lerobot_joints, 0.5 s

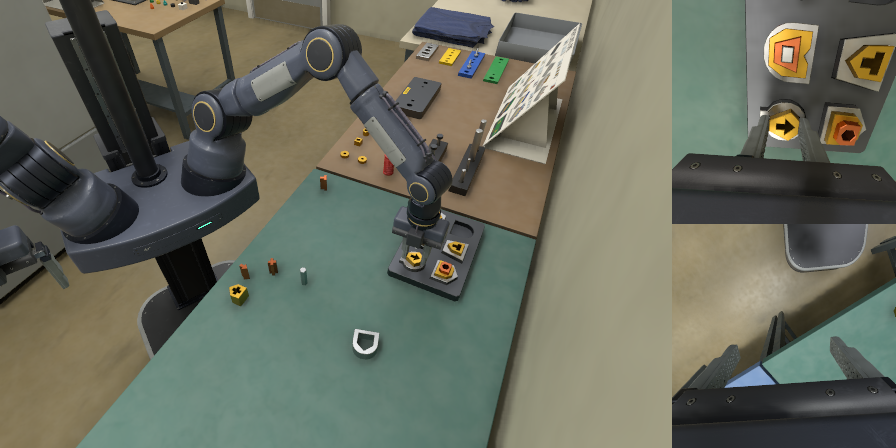R joints -11 1 -11 113 -22 67 9, 352 -272 240, 0 0 -100, 0 100 0, 110. L joints 23 46 -4 73 -19 54 -75, 533 434 47, 1 0 -100, 87 49 0, 35. Torso joints 534. Base. Camera 950 -57 807, -58 38 -72, 55 83 -1
{"right_j1.pos": -11.1, "right_j2.pos": 0.9, "right_j3.pos": -11.1, "right_j4.pos": 113.2, "right_j5.pos": -21.6, "right_j6.pos": 67.4, "right_j7.pos": 8.6, "right_grip.pos": 100, "left_j1.pos": 22.6, "left_j2.pos": 46.1, "left_j3.pos": -3.7, "left_j4.pos": 72.6, "left_j5.pos": -18.8, "left_j6.pos": 53.9, "left_j7.pos": -75.3, "left_grip.pos": 32, "t1.pos": 534.4, "forward.pos": 0.0, "left.pos": 0.0, "turn_left.pos": 0.0}

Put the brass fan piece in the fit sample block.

{"right_j1.pos": -11.1, "right_j2.pos": 1.0, "right_j3.pos": -11.1, "right_j4.pos": 113.2, "right_j5.pos": -21.6, "right_j6.pos": 67.4, "right_j7.pos": 8.6, "right_grip.pos": 100, "left_j1.pos": 22.5, "left_j2.pos": 46.6, "left_j3.pos": -3.9, "left_j4.pos": 72.2, "left_j5.pos": -18.9, "left_j6.pos": 54.0, "left_j7.pos": -75.1, "left_grip.pos": 45, "t1.pos": 534.4, "forward.pos": 0.1, "left.pos": -0.1, "turn_left.pos": 0.0}
